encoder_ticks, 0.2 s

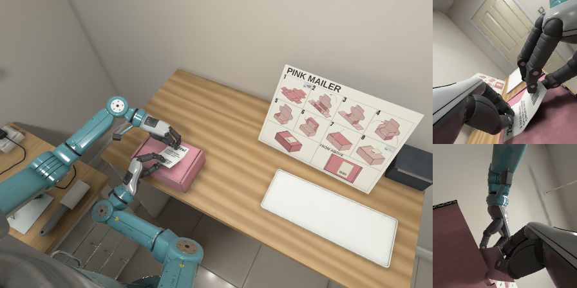R joints 49 -9 -88 79 -60 -103 70, 513 54 111, 80 -43 -42, 52 13 85, 0, tips 16 40 124, 21 55 125, 4 52 125. L joints 61 15 -34 60 92 -73 -67, 593 46 97, 4 -42 -90, -9 90 -43, 0, tips 15 -44 123, 21 -52 126, 4 -50 125. Torso joints 264. Base. Camera 206 -336 873, 48 27 -83, 41 -91 -6
2609,1950,1042,2944,1364,880,2839,0,16,40,124,21,55,125,4,52,125,2741,2222,1662,2736,3094,1219,1284,0,15,-44,123,21,-52,126,4,-50,125,264,0,0,2048

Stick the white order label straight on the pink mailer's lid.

2610,1951,1042,2945,1365,881,2838,2,16,38,124,21,58,125,4,55,125,2739,2218,1660,2727,3093,1221,1277,0,15,-46,122,21,-49,125,4,-49,125,264,0,0,2048
